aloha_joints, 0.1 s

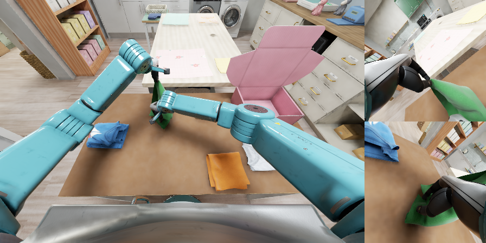R joints 70 -4 -87 61 43 -50 38, 534 127 839, -1 0 -100, 79 61 0, 13, tips 15 27 125, 16 66 125, 6 44 74. L joints 63 19 -47 92 19 -84 45, 632 119 1017, 20 0 -98, -98 -1 -20, 0, tips 16 -40 123, 16 -54 124, 7 -45 63. Torso joints 320. Base. Head 0 54. Camera 137 0 1365, 58 0 -81, 0 -100 0
[1.102, 0.332, -0.815, 1.608, 0.327, -1.473, 0.786, 0.00, 0.016, -0.040, 0.123, 0.016, -0.054, 0.124, 0.007, -0.045, 0.063, 1.226, -0.071, -1.520, 1.069, 0.750, -0.879, 0.662, 0.13, 0.015, 0.027, 0.125, 0.016, 0.066, 0.125, 0.006, 0.044, 0.074, 0.320, 0.000, 0.000, 0.000, -0.001, 0.949]

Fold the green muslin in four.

[1.102, 0.332, -0.815, 1.608, 0.327, -1.473, 0.785, 0.00, 0.017, -0.053, 0.118, 0.019, -0.042, 0.119, 0.007, -0.045, 0.063, 1.222, -0.074, -1.522, 1.070, 0.722, -0.883, 0.692, 0.13, 0.015, 0.028, 0.125, 0.015, 0.066, 0.125, 0.006, 0.044, 0.074, 0.320, 0.000, 0.000, 0.000, -0.002, 0.949]
